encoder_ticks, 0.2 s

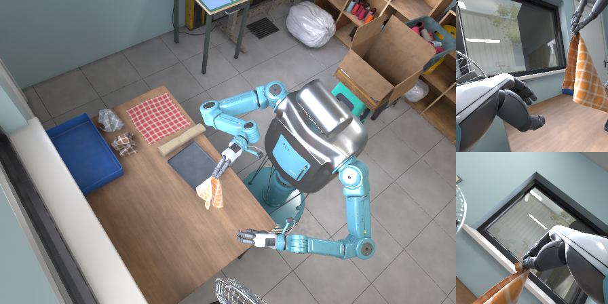R joints 76 29 -52 132 4 -86 57, 550 -70 411, 77 16 -62, 60 13 79, 0, tips 17 40 125, 21 48 125, 7 48 126. L joints 36 53 -34 115 68 -23 26, 541 139 209, 24 -73 -64, -83 18 -52, 36, tips 15 -21 124, 21 -72 125, 4 -73 125. Torso joints 255. Base. Camera 948 261 1505, -39 -31 -87, -78 61 13
2910,2375,1456,3555,2097,1066,2694,0,17,40,125,21,48,125,7,48,126,2460,2649,1662,3355,2827,1782,2340,36,15,-21,124,21,-72,125,4,-73,125,255,0,0,2048

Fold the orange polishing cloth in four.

2910,2375,1456,3555,2098,1067,2694,0,18,69,112,19,31,117,5,37,120,2516,2611,1627,3282,2970,1782,2278,36,15,-21,124,21,-72,126,4,-72,125,255,0,0,2048
